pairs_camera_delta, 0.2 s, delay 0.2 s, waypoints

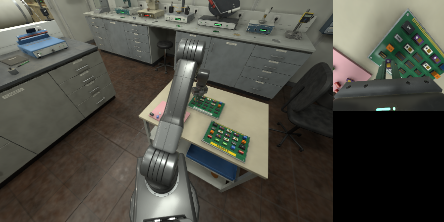R 248 -92 972, -1 67 75, 97 -18 17, 14. Base. Camera 737, 0 -66 -75

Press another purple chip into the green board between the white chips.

position x=+98 y=-11 z=+18 rotation rx=+0.1 ry=-27.1 rz=-30.7 grip=-13 | base forward=+0 left=+0 turn_left=+0.0
